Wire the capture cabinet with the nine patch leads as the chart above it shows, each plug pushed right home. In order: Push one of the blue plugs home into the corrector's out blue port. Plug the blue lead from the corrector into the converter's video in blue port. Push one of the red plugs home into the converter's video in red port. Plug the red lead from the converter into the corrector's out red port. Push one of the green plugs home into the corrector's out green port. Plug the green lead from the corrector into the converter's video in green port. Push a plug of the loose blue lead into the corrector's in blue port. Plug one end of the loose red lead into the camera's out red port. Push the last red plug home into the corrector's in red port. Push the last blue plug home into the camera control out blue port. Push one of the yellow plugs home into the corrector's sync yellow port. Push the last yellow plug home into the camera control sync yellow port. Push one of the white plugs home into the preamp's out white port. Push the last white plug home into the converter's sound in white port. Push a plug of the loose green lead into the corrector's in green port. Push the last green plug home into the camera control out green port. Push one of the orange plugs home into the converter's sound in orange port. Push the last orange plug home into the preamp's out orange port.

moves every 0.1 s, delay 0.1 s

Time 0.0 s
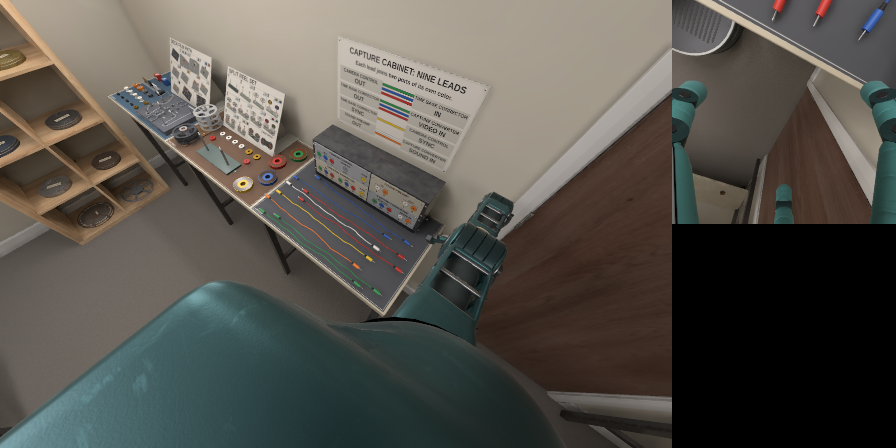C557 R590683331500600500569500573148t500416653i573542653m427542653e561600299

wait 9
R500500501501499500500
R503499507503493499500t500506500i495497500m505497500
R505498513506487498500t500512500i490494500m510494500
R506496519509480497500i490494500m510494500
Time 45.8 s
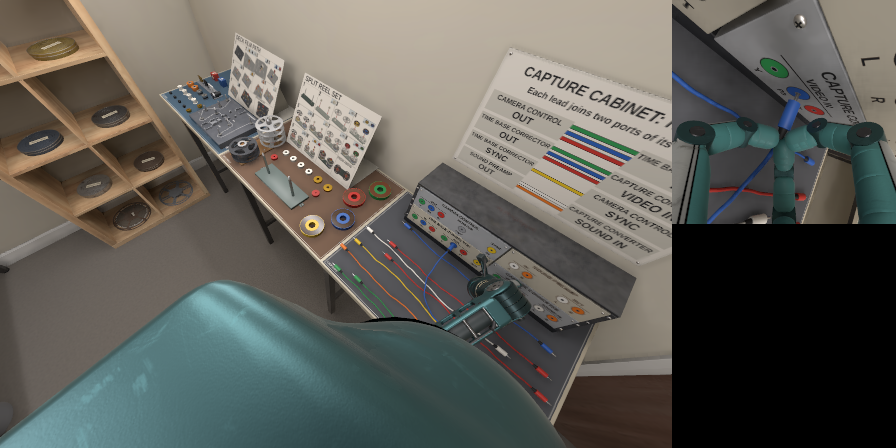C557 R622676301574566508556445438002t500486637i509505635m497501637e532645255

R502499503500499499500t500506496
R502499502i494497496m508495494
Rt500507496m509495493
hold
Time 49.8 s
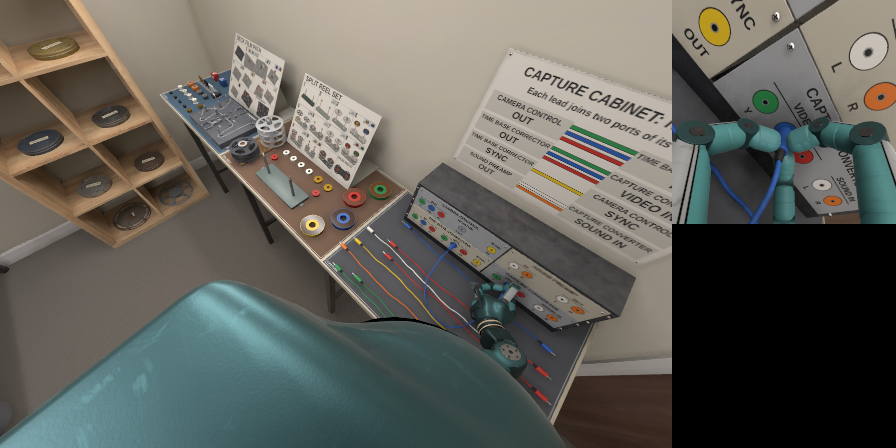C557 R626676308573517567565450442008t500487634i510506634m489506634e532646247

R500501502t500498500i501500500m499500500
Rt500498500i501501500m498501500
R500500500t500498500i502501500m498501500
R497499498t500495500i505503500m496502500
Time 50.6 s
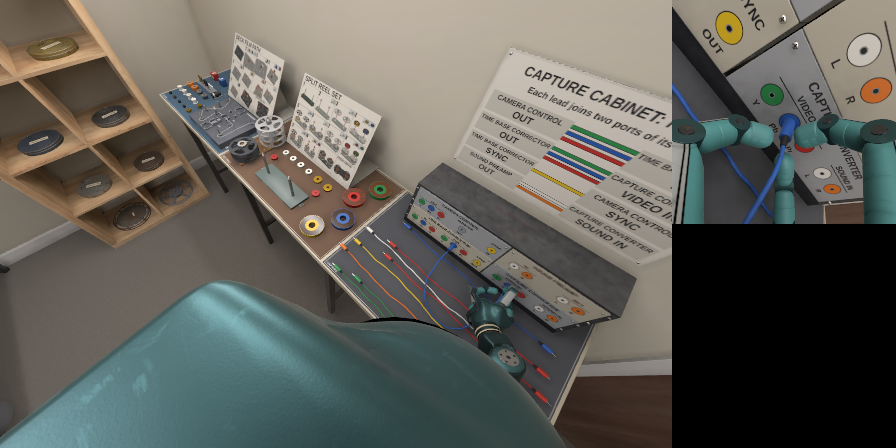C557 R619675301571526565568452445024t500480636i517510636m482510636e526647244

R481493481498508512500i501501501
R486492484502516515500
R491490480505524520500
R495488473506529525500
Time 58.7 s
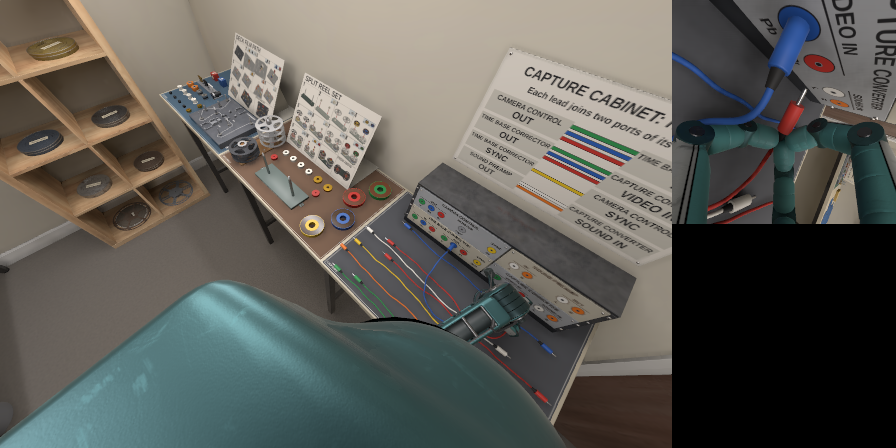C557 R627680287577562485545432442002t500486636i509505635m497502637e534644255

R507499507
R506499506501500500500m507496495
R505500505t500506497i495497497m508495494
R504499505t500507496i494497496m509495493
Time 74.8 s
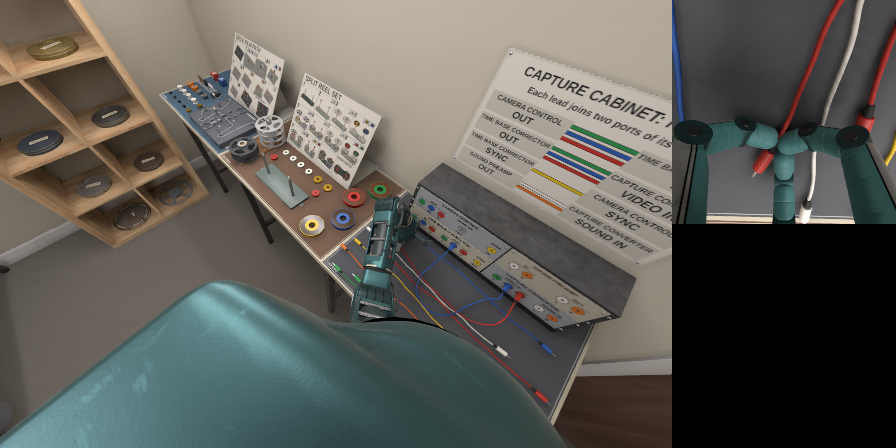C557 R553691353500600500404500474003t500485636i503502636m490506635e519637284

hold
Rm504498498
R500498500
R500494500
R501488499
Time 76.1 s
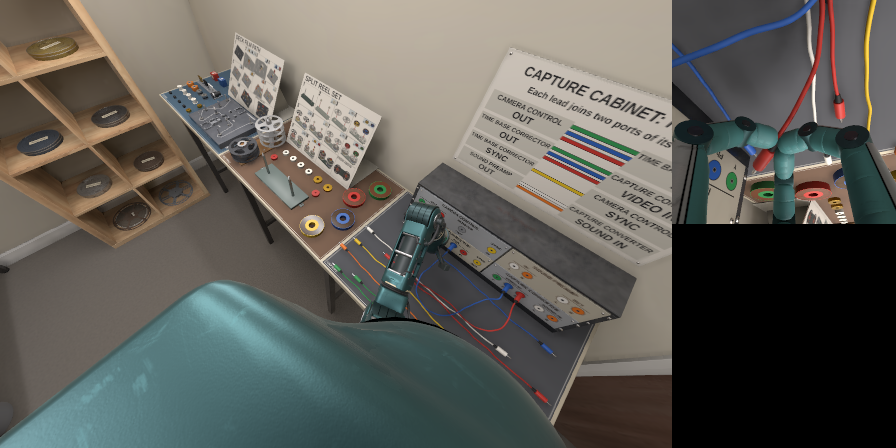C557 R565675339488593534405479524003t500485637i503502636m491505635e525643269

R533503471519535515500
R533508479518533514500
R531513489515529511500
R526515498510520507500
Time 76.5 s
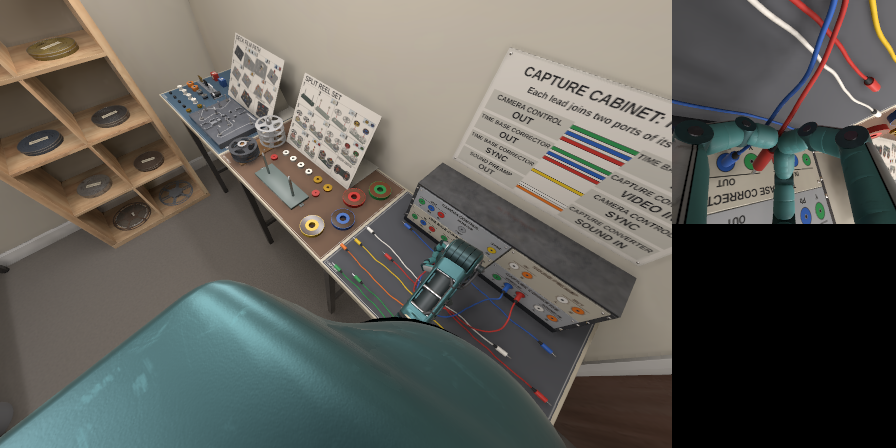C557 R579676329495577563434449556003t500485637i503502636m491505635e527646259

R520515504505509503500i493496495m505497497
R513511506t500505498i494497496m504498498
Rt500506497
hold
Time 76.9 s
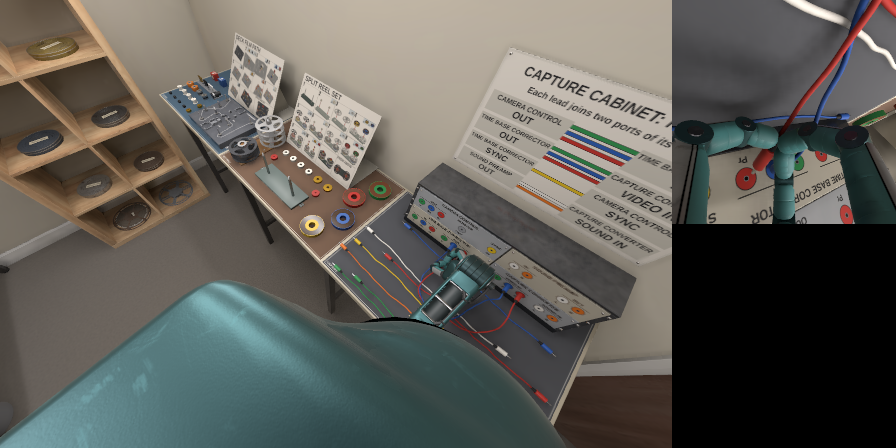C557 R587681330499572569445442560003t500485637i503502637m491505635e529645259

hold
hold
R503500503
R506499506500500499500
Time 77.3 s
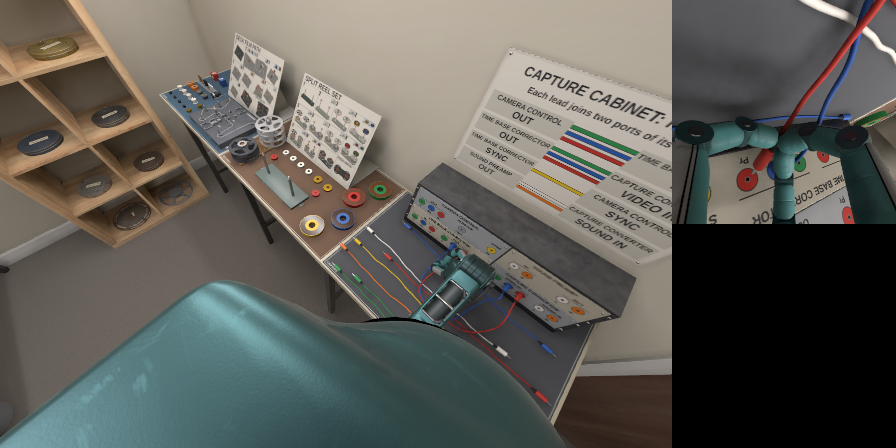C557 R588681331500572569444443560003t500485637i503502637m491505635e529645260

R507499507
R506499506500500499500
R506500504
R505500503
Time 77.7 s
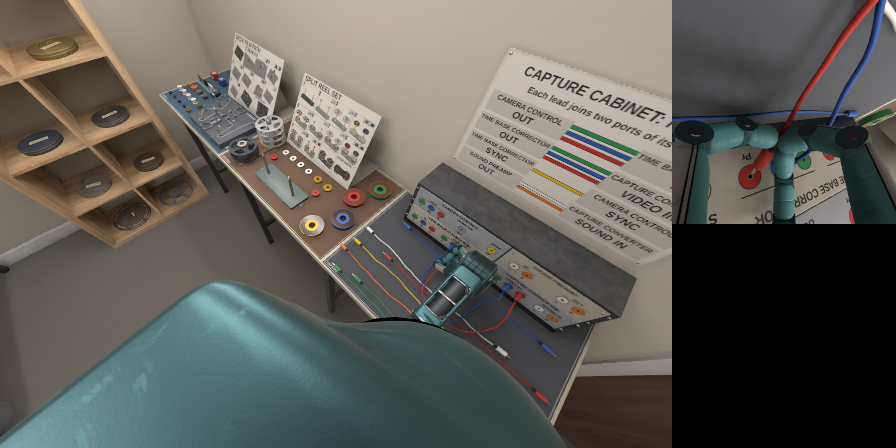C557 R590681333500572569444443560003t500485637i503502637m491505635e531644262

R504499503
R503498502
R502497500501501499500
R502495498502502498500t500507496i493496494m505497496
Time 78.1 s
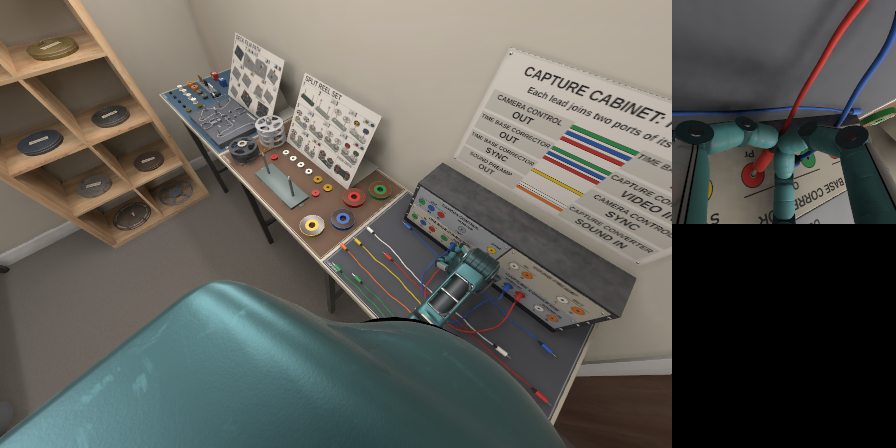C557 R591681334501572569444443560003t500485637i503502637m491505635e532643262

R503494497502503497500i492496493
R503494497503503497500t500508495m506496495
R503493497503504497500i491495493
R504493497503504496500
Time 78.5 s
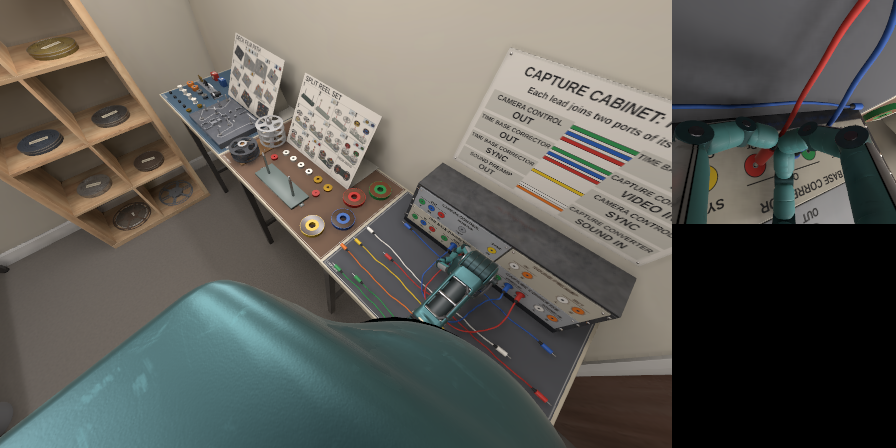C557 R592678332507570572444443561002t500485637i503502637m491505635e530645260

R504493498503504496500
R504494499503504497500
R504495501502502498500
R505497502502501498500
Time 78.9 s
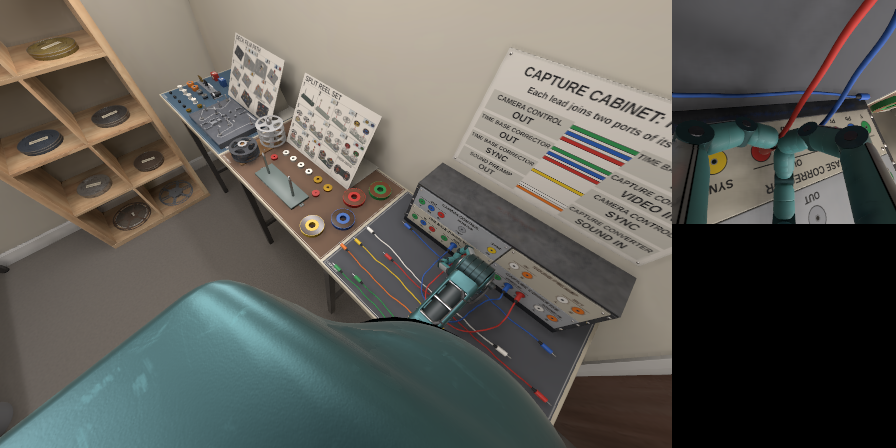C557 R593676331513567573445443561002t500485637i503502637m491505635e528645259

hold
hold
hold
R501500501500500500500t500506496i494496494m505497496
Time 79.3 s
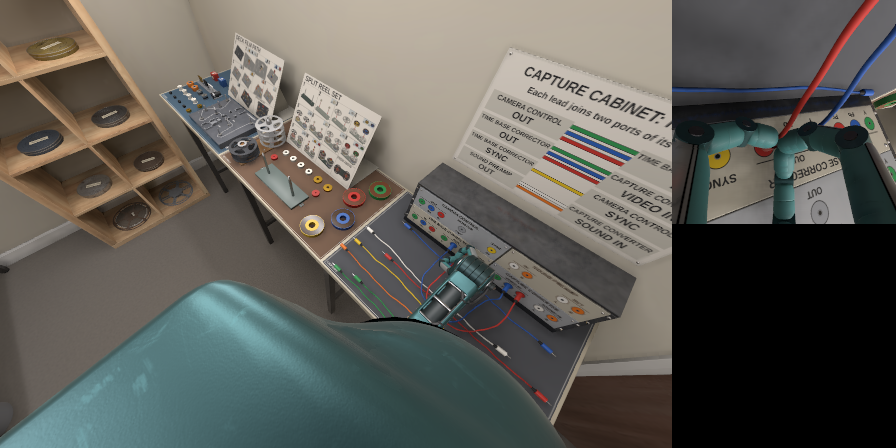C557 R594676332514566574445443561002t500485637i503502637m491505635e528646258

R500500500t500501498i502501498m499500499
R500499498t500496500i512507500m493504501
R499497496t500494500i515509500m491505501
R495495491t500493500i516509500
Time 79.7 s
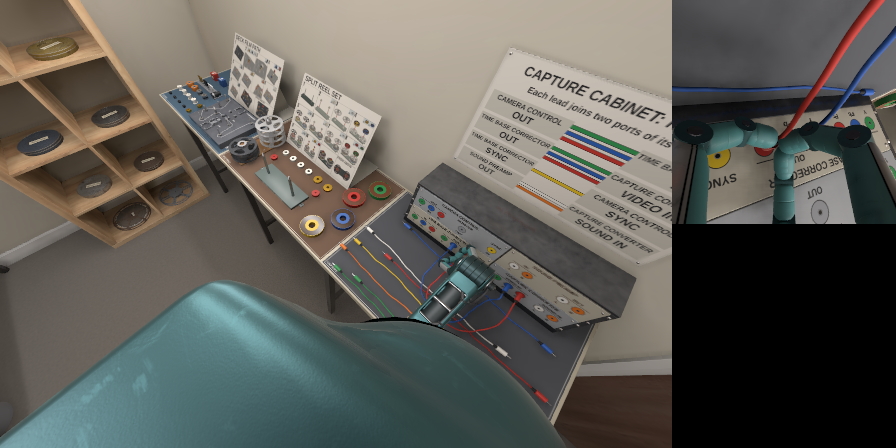C557 R594675331514566574445443561010t500483637i508504636m488507635e527646258

R493491486t500496500i509505501m495503501
R491489480t500499500i503502501
R489488478501501501500
R489490483506507507500i499500500
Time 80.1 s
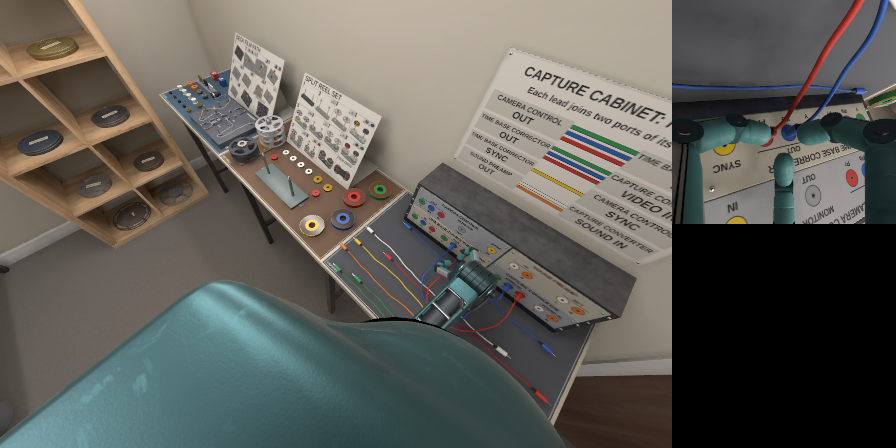C557 R591671324515566574445443561027t500478637i519511637m482511636e523647253

R491492490512515515500
R492494494518522522500
R493496496522527526500
R496498499524529528500
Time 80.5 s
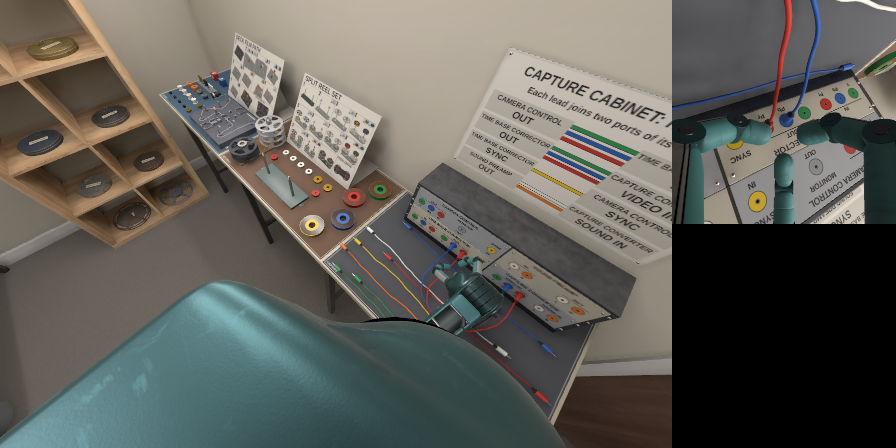C557 R586667320522551583485417554026t500479637i519511637m481511636e519648249

R499501502524530529500
R502503504524530529500
R503505507524530528500
R504508508524529528500
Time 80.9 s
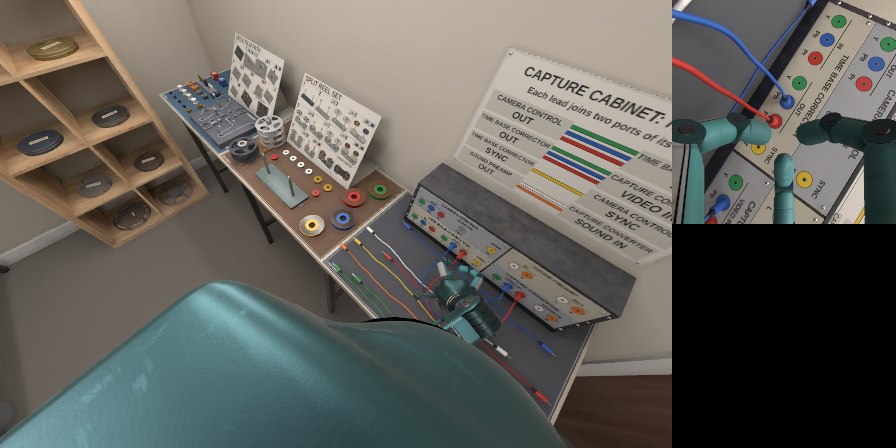C557 R587668322543533584540410515026t500479637i519511637m481511636e514649245

R505510509524529528500
R506511509523528527500
R505511508521526525500
R504511507517522521500
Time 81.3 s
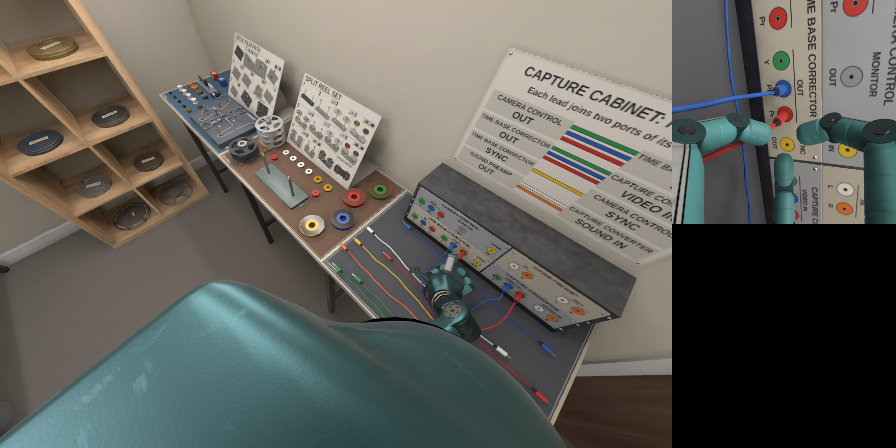C557 R590672325562528573567432470026t500479637i519511637m481511636e510649242

R504509505513516516500
R502505502508509509500
hold
R500500500
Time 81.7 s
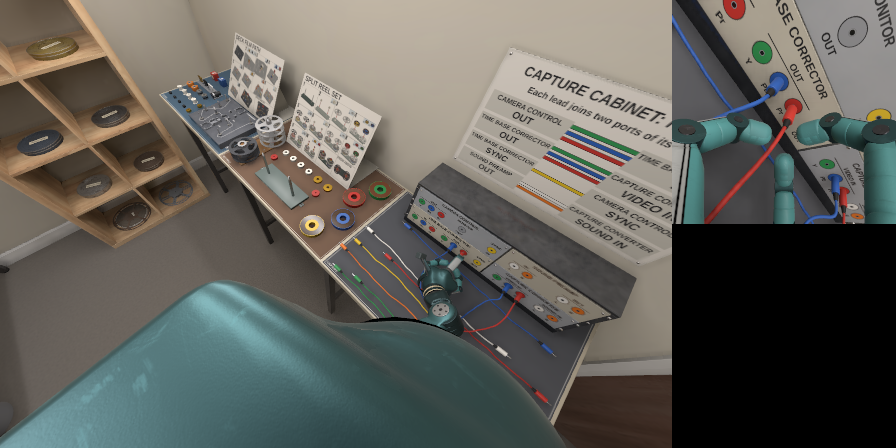C557 R591675326570530564570453446026t500479637i519511637m481511636e509649242

hold
R502500502500500499500
R507502507503499496500
R513504513506499493500t500503500i497498500m502499500
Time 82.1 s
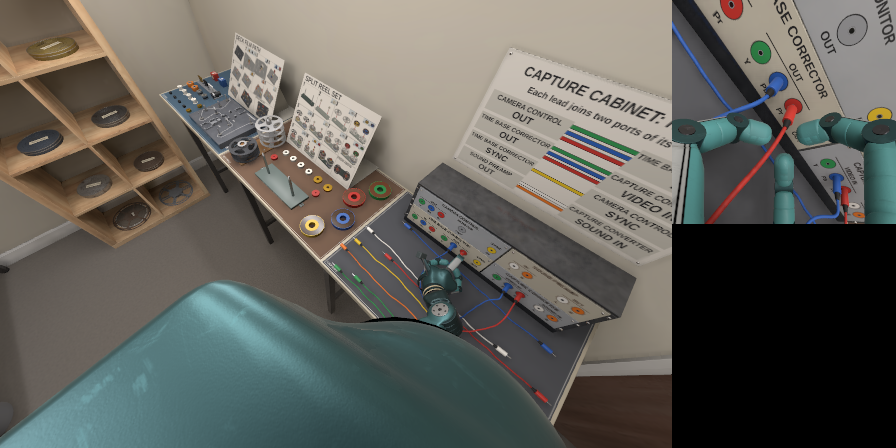C557 R593675328571525566568452445026t500479637i519511637m481511636e510649243

R516504514506500493500t500502498i497498498m503498498
R514502512504500495500t500506496i492495495m508495495
R510500509t500504500i497498500m503498500
R506500506t500503499i496498498m503498498
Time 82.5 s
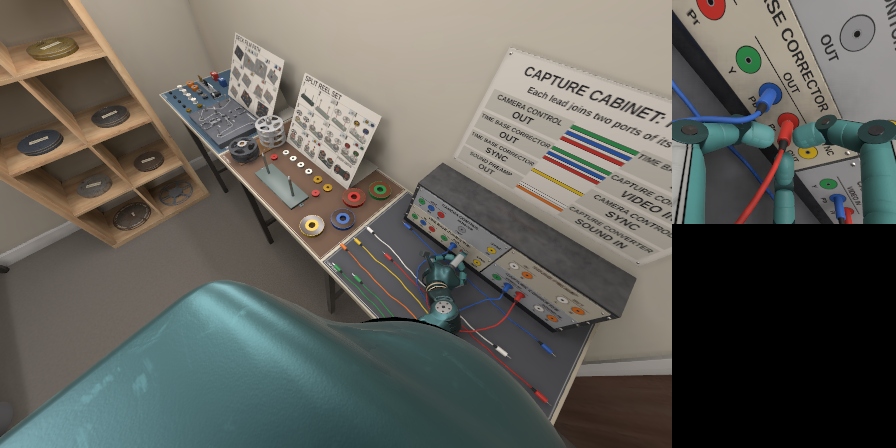C557 R599676333572517567565451442014t500484635i513507635m487508634e515649246

R503500503t500507496i490494494m509495494
Rt500502501i498499502m502499502
Rt500499502i501501503m497502503
Rt500505498i493496496m506497497
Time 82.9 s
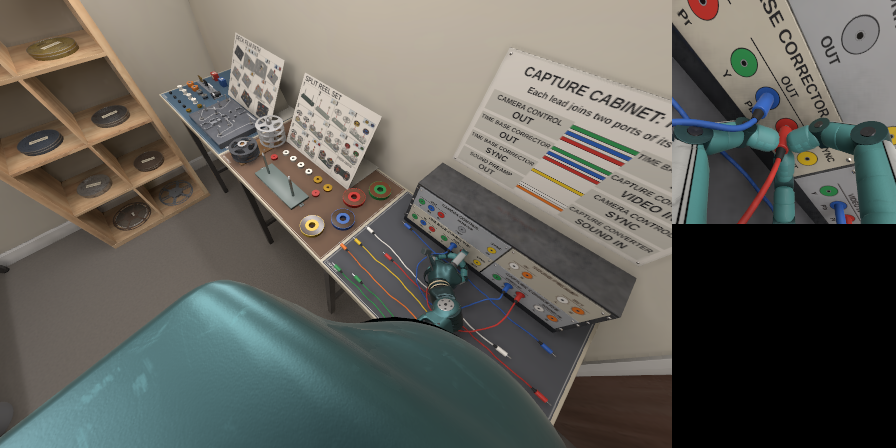C557 R599676334572517567565450443011t500485635i511506635m488507635e516649247

R501500501t500514491i483490485m517490486
Rt500515490i482490484m519489484
Rt500513491m517490486
R500502501t500514490i481489483m519489484
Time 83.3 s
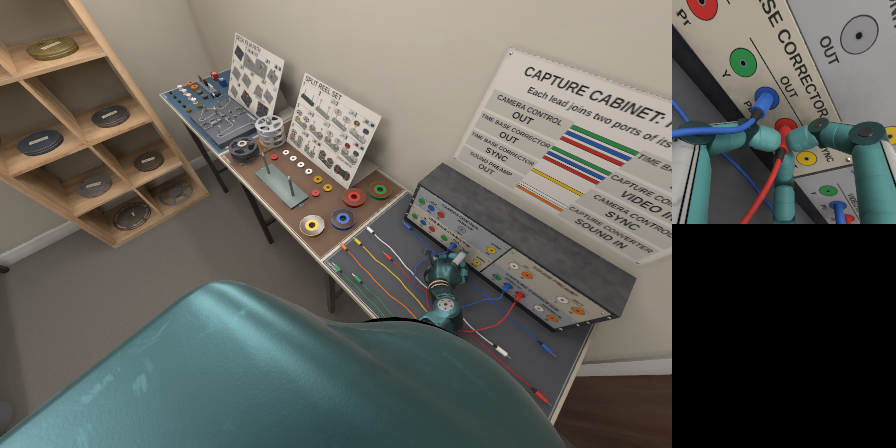C557 R599676334572517567565450442008t500488634i510506635m489506634e516649247

R501502502t500512492i483490486m516491487
R502502503t500514490i481489484m519489485
R504502504t500516489i479488481m521488482
R506502506t500517487i477487478m522487479
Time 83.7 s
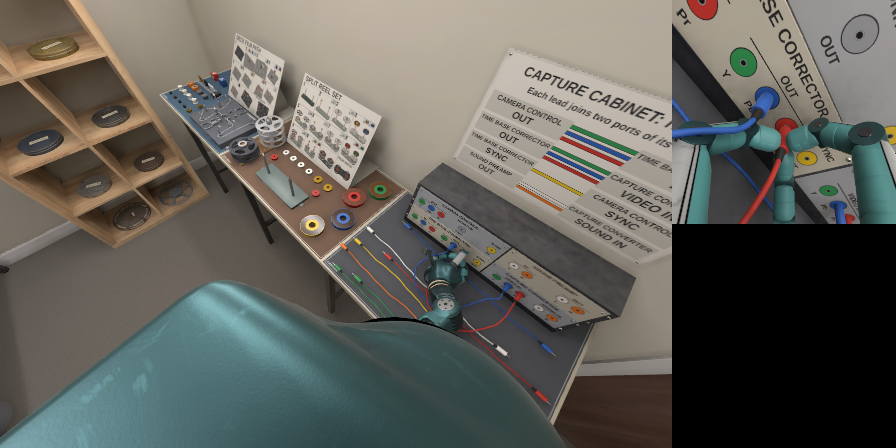C557 R600676334572517567565450442008t500488635i510506635m489506634e517649248

R508502508
R509502509
R509502509
R510503509
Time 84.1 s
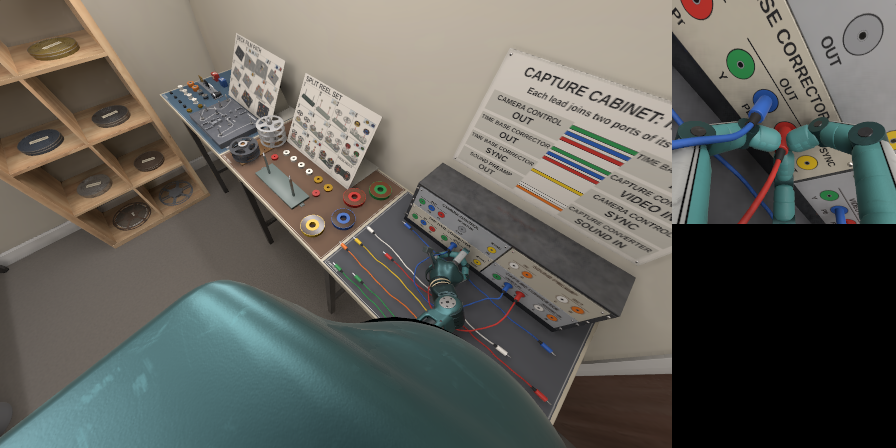C557 R602676336572517567565451442008t500488634i510506634m489506634e519649250

hold
hold
R506503506
R503502503i478487480m522487480
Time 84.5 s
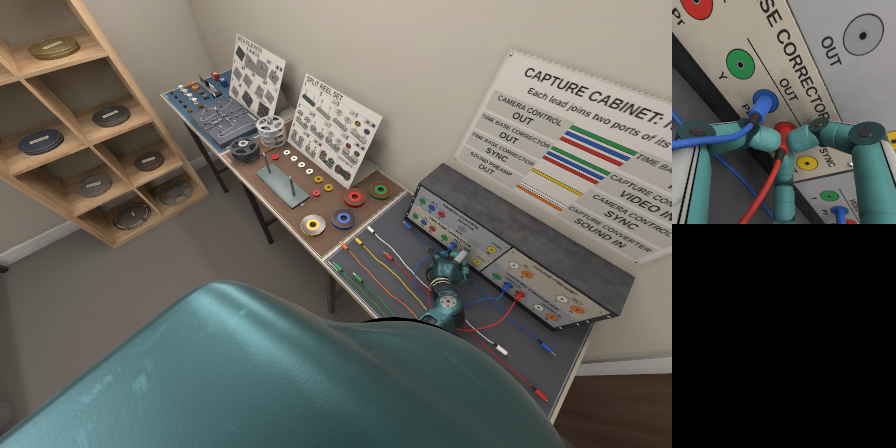C557 R602676336572517567565451442008t500488634i510506634m489506634e519649250

R502502502t500511492i484491487m516491487
R501501501t500500498i497498497m504498497
R501501501t500492502i507504502m494504502
R500501501t500491502i509505502m492505502
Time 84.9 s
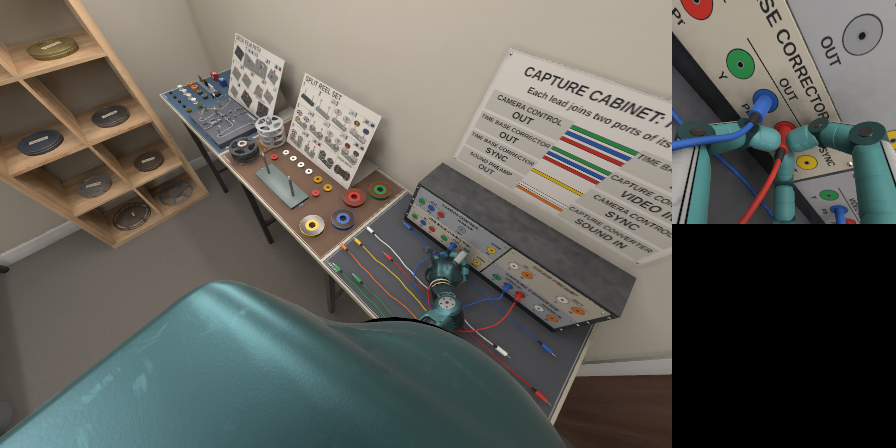C557 R601676335572517567565450442013t500484635i512507634m487507634e517649248

R499500500t500491503i510506503m491505503
R497499497t500493502i506503502m495503502
R492499493499500502500t500498500i502501500
R487499488497500503500t500501500m501500500
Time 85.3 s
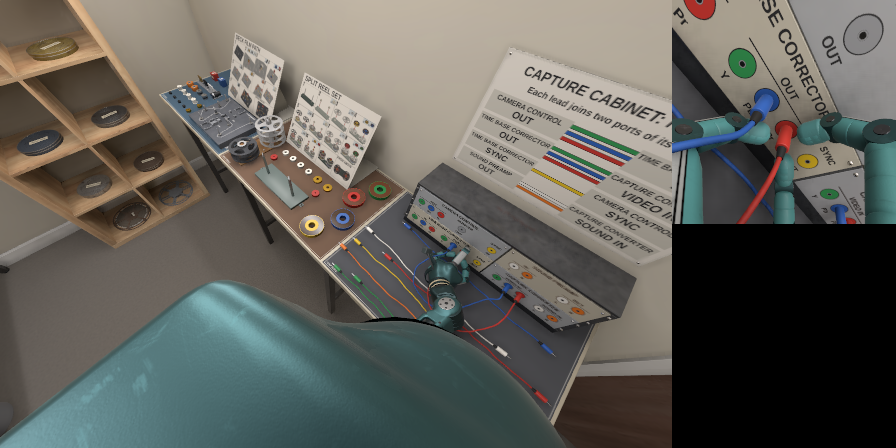C557 R598676333572519567566451443029t500476637i519511637m481511637e515649247

R482496483495501505500
R478494482493500505500t500502500i499500500
R477493496492493497500
R476491513492486487500
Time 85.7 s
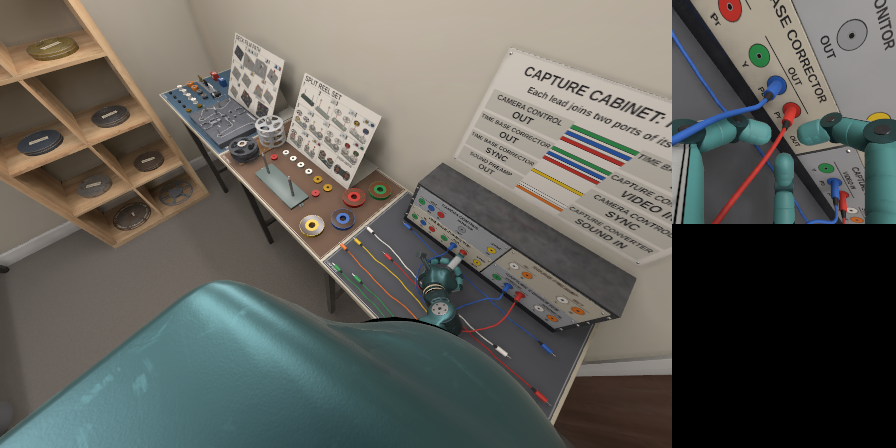C557 R590674328569527567569447450026t500479637i519511636m482511637e509649242

R469489524491479479500
R461488529489474474500
R456488529489472472500
R454489527490471472500
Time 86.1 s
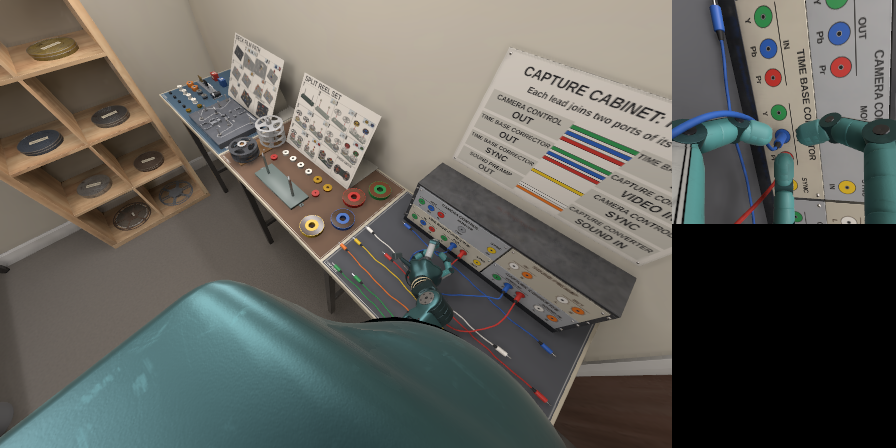C557 R573669340549517585556419484025t500480637i518511636m482511637e508649241

R452492524490470473500t500499500
R447494523490469473500
R439497521491469475500t500493502
R494499501500500499500t500493503i499500500 B500500500
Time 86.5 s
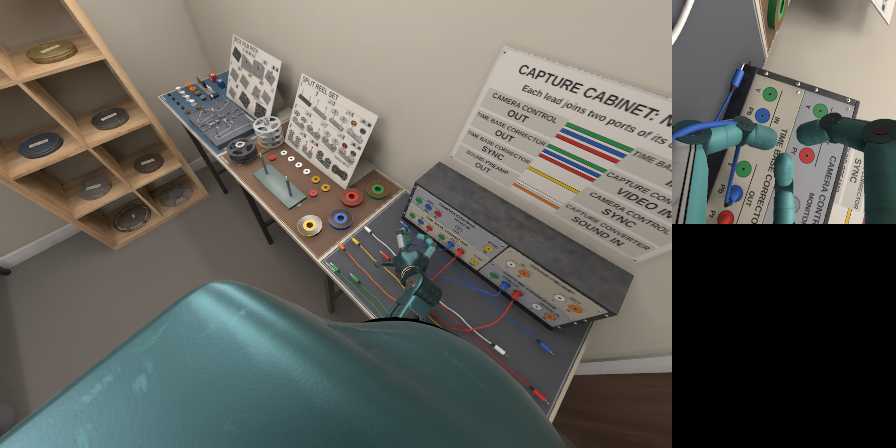C557 R553665350514516598513402514024t500481635i518511636m482511637e506649244

Rt500494502
Rm501500500
R499500500t500498501
hold
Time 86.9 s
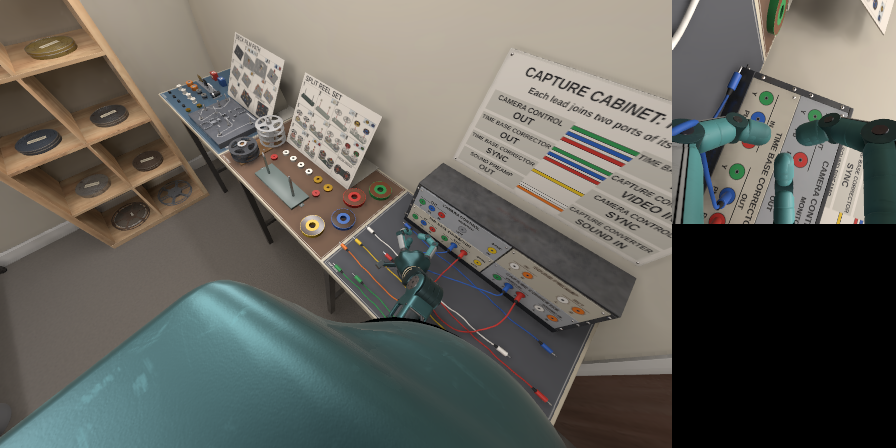C557 R560666348524515596523403509026t500478637i518510636m482510637e509649243

R499501500t500499501
hold
Rt500501500
R499501500
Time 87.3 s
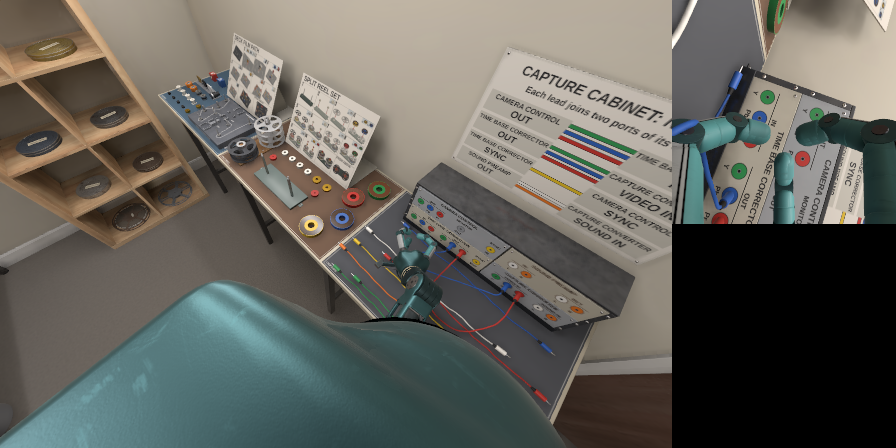C557 R561665347525515596524403509025t500479637i518510636m482510637e510649243

Ri501500500m499500500
R507499491t500499500
R519495477
R520485475
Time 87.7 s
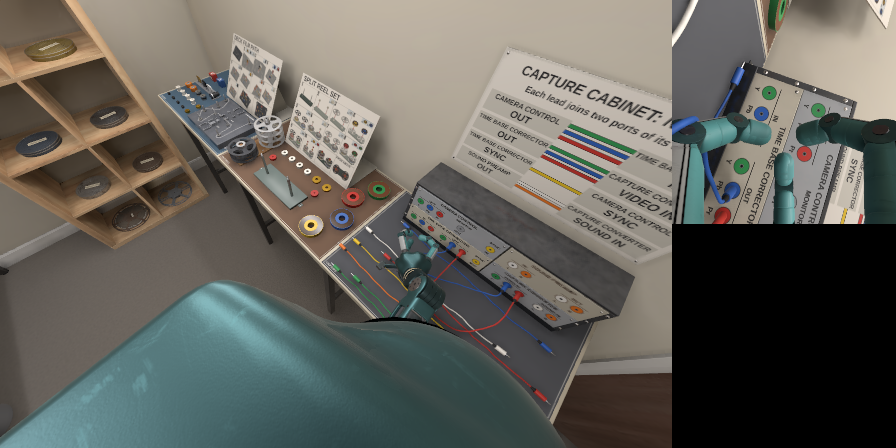C557 R566664341525515596525404509026t500478637i518511636m482511637e509649242

R510473483
R503466490t500501500
R501464492
R500474495
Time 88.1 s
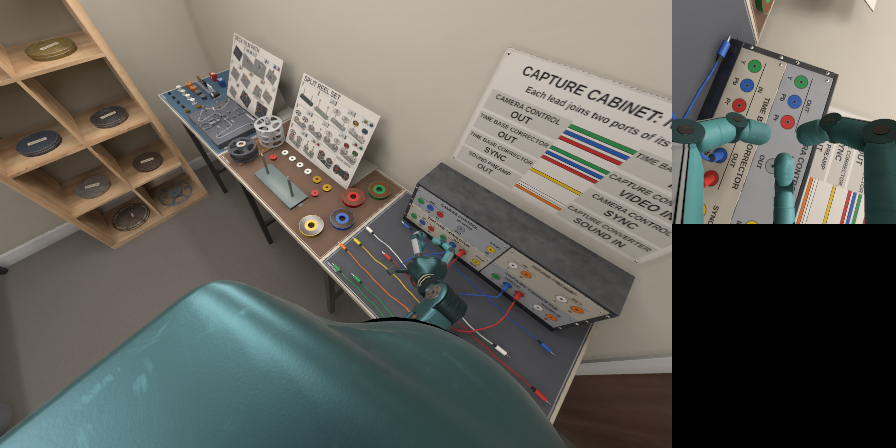C557 R567651337526515595526404509026t500478637i518511636m482511637e510649243

R499488498
hold
hold
R499500499499499499500
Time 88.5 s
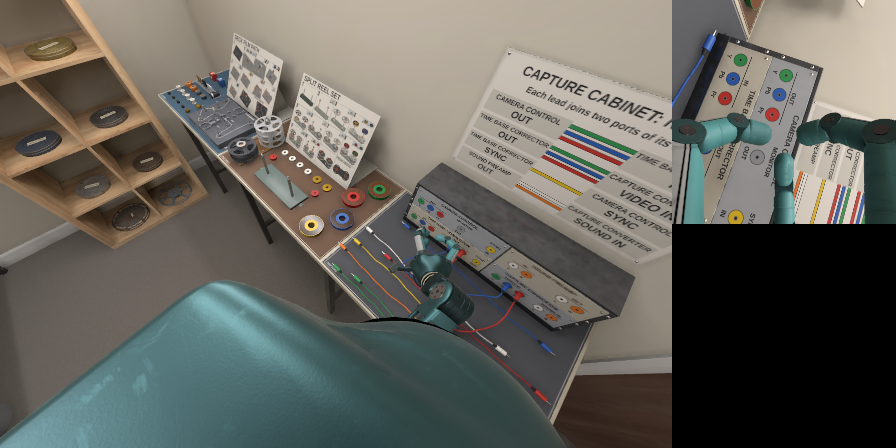C557 R567648336526515595526404508026t500479637i518511636m482511637e511649243

R493498495496495490500
R484496491493489480500
R472497488489482472500
R462499486486477467500
